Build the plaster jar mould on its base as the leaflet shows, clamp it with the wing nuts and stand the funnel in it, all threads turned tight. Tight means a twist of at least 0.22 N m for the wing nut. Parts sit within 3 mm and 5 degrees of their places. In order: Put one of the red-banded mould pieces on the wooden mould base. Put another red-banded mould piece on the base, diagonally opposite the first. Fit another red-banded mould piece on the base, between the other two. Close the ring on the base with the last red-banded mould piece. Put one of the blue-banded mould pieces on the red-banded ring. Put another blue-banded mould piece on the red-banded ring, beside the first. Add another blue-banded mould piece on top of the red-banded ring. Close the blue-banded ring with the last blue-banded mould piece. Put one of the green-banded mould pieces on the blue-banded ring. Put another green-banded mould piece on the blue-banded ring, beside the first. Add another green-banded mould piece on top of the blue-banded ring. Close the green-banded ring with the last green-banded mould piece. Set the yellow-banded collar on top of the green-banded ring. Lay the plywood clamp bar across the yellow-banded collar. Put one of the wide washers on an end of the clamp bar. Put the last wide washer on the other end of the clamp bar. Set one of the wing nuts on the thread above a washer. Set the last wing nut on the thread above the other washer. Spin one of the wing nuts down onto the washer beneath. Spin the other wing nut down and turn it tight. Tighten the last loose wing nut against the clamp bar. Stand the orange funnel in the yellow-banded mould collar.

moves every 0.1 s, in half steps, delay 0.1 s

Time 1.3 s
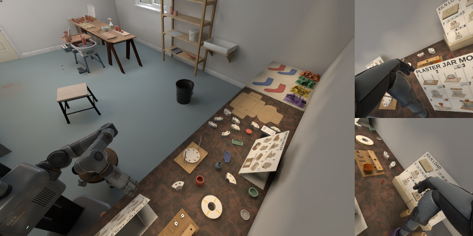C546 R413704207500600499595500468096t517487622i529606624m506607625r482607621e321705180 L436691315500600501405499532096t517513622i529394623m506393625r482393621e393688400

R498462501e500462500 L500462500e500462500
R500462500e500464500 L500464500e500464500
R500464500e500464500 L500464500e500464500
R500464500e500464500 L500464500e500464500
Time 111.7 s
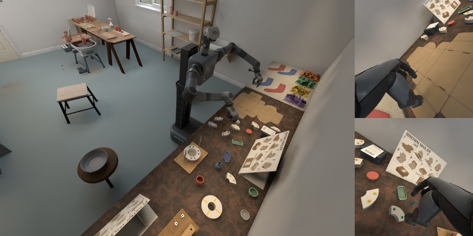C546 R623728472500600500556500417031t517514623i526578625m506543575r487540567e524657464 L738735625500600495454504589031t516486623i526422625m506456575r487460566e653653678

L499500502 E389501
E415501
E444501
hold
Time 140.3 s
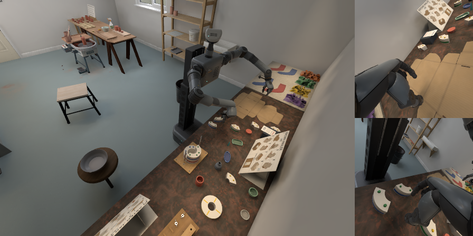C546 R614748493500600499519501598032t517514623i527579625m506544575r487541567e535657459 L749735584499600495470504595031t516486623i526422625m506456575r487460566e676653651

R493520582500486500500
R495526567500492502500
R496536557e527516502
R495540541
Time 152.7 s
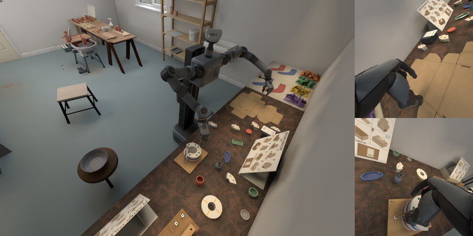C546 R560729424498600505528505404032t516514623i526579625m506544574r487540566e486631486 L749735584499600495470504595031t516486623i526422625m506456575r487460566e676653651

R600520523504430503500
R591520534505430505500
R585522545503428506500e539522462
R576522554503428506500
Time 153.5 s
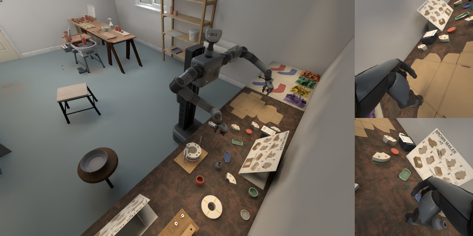C546 R594740445483599500596517479032t516514623i526579625m506544574r487540566e502643469 L749735584499600496470504595031t516486623i526422625m506456575r487460566e676653651

R518522601499430506500
R505524610499430506500e525508489
R495526614497432508500e524506487
R493526610497440506500
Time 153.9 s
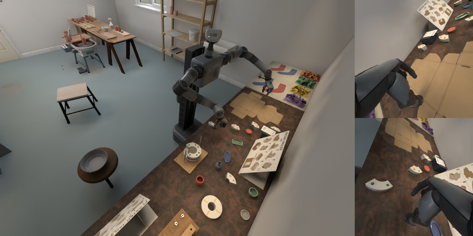C546 R597745468481597489592522531032t516514623i526579625m506544574r487540566e508645466 L749735584499600495470504595031t516486623i526422625m506456575r487460566e676653651

R494528602499450504500
R493528582498466502500
R494526563498480502500
R495536553500490502500
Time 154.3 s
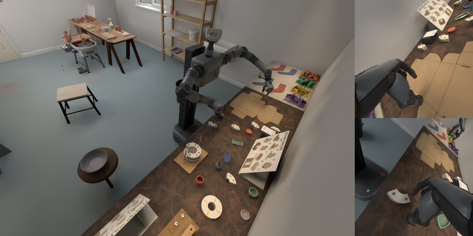C546 R596751488483597481577525559032t516514623i526579625m506544574r487540566e513650463 L749735584499600495470504595031t516486623i526422625m506456575r487460566e676653651

R496546547
R498542527
R499530508
R500516500
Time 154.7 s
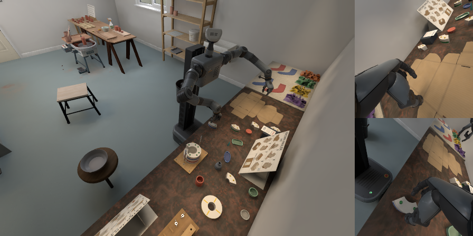C546 R595759496483597480575526561032t516514623i526579625m506544574r487540566e516658462 L749735584499600495470504595031t516486623i526422625m506456575r487460566e676653651

R498506500
hold
hold
R501506492
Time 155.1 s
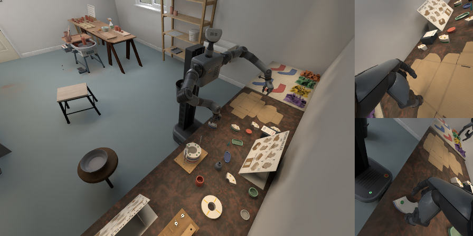C546 R595761496483597481575525561032t516514623i526579625m506544574r487540566e516659462 L749735584499600495470504595031t516486623i526422625m506456575r487460566e676653651

R502516486
R502530486500502500500
R501540492
R499536496
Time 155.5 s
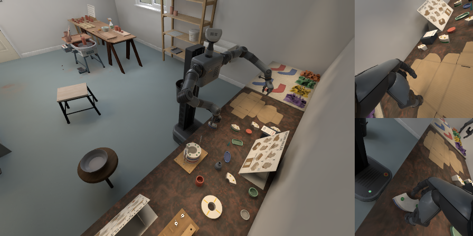C546 R595765494483597481575525561032t516514623i526579625m506544574r487540566e517661462 L749735584499600495470504595031t516486623i526422625m506456575r487460566e676653651

R500526498e510514499
Re506502497
R500502500
hold
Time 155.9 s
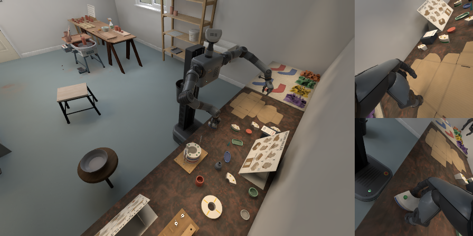C546 R595770493483597481575525561032t516514623i526579625m506544574r487540566e519664462 L749735584499600495470504595031t516486623i526422625m506456575r487460566e676653651

Rt501503500i500497500
Rt500509500i499492500
Rt500512500i499488500
Rt500511500i499488500
Rt501500500i500498500
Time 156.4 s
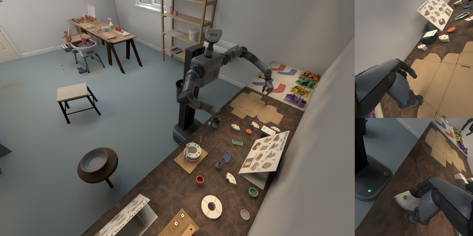C546 R595770493483597481575525561020t517521623i526572625m506544574r487540566e519664462 L749735584499600495470504595031t516486623i526422625m506456575r487460566e676653651

Rt501508498i499492497m500500499r500500499
Rt502519495i499482493m500500497r500500497
Rt502526492i498475490
R500500500m500500497r500500497
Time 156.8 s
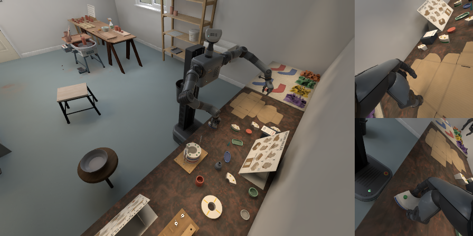C546 R595770493483597481575525561016t516524623i525568624m506544573r487540565e519664462 L749735584499600495470504595031t516486623i526422625m506456575r487460566e676653651

Rt505526492i498474490m500500497r500500497
Rm500500497r500500497
Rm500500497r500500497
Rm500500497r500500497
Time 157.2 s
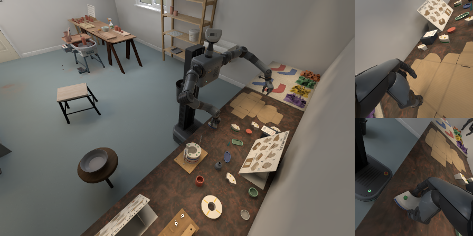C546 R595770493483597481575525561014t514525623i525567624m506544569r487540561e519664462 L749735584499600495470504595031t516486623i526422625m506456575r487460566e676653651

R500498500
R500488500m500500497r500501498
R500474500
R500456498
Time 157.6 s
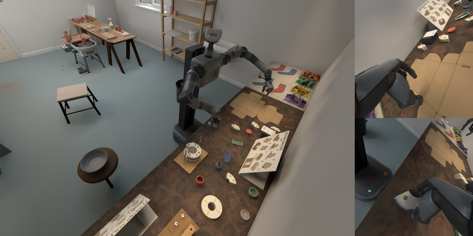C546 R595769493483597481575525561014t514525623i525567624m506544566r487541558e519663462 L749735584499600495470504595031t516486623i526422625m506456575r487460566e676653651

R499440492500504500500t507526492m500501498r500501499
R501430466500510500500
R502428437500514500500
R500438409502518500500
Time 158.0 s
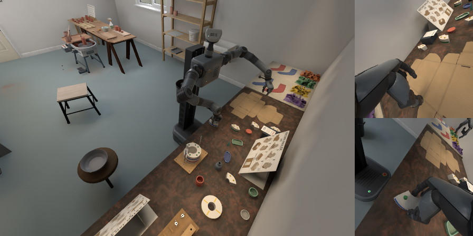C546 R595757490482597481578525558015t515525623i525567624m506545563r487542557e515655462 L749735584499600495470504595031t516486623i526422625m506456575r487460566e676653651

R501450387502520500500
R501462377502524500500
R499468375502526500500
R491472374500528500500
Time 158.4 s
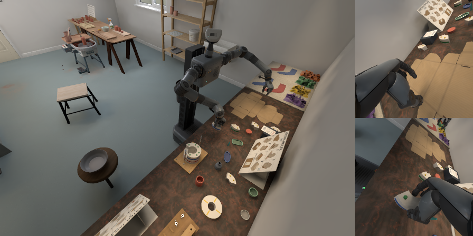C546 R595746466480597485586525545015t515525623i525568624m506545563r487542557e510645465 L749735584499600495470504595031t516486623i526422625m506456575r487460566e676653651

R481474377500530500500e500486502
R464474382500530500500e495484505
R449472388500530500500
R430472398500530498500
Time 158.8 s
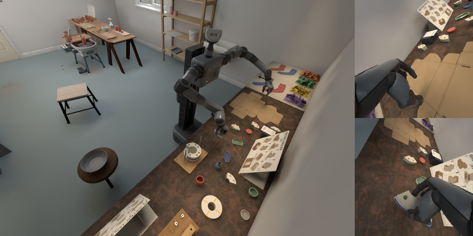C546 R591741439477597490593525526015t515525623i525568624m506545563r487542557e509642465 L749735584499600495470504595031t516486623i526422625m506456575r487460566e676653651

R415474411500530498500
R401472425500528498500
R391474440500528500500
R385476453500526500500
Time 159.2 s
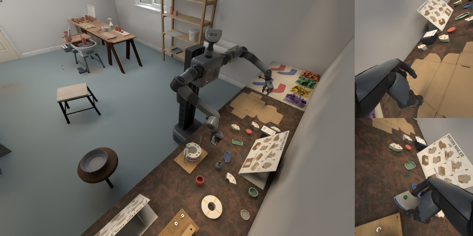C546 R573735419477597496597523504015t515525623i525568624m506545563r487542557e502640470 L749735584499600495470504595031t516486623i526422625m506456575r487460566e676653651

R380480464500522500500
R383482469500520500500
R388486475500516500500
R391498482502510502500t500522493r500501500
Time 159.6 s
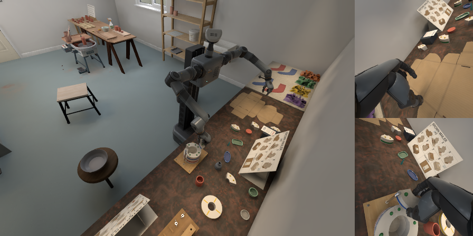C546 R548730410477597499596522486014t520528623i526571625m506545563r487542557e493635477 L750735584499600495470504595031t516486623i526422625m506456575r487460566e676653651

R413502483t503522493i497470488
R438520486
R462532489
R483534494 L502502500
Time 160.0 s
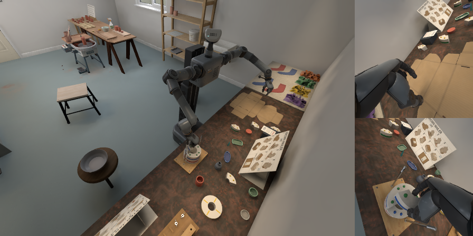C546 R527731406477597501596523481014t516527623i525569625m506545563r486543557e490635480 L749735584499600495471504595031t516486623i526422625m506456575r487460566e676653651

R496528499 L500500502
R500516500
hold
hold
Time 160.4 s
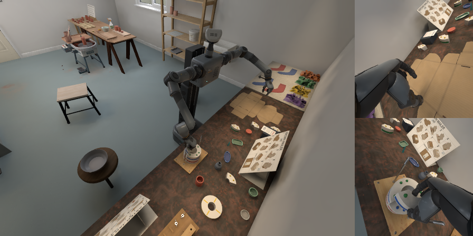C546 R525738406477597502596523482014t516527623i525569625m506545563r486543557e492637477 L749735584499600495470504595031t516486623i526422625m506456575r487460566e676653651

hold
R492498499500496498500t507523492i498472489 L500500498
R484500498499492494500
R479502497499486492500 L500500500
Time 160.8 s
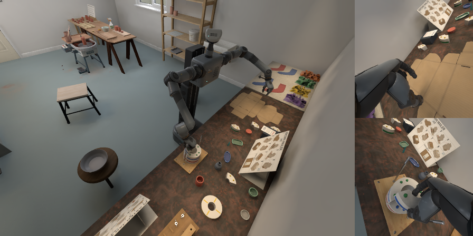C546 R524738405478597501596522484014t517526623i525568625m506545563r486543557e492637477 L749735584499600496470504595031t516486623i526422625m506456575r487460566e676653651

R479504495501484492500
R485516496501488494500
R494532497
R500540500e518514483
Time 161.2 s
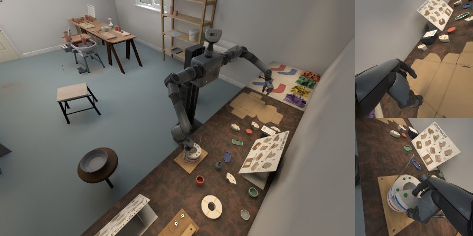C546 R521741405483598500598517493014t517526623i525568625m506545563r486543557e493639476 L749735584499600495470504595031t516486623i526422625m506456575r487460566e676653651

R504538499
R506528499
R506520501t504524492
R506514501
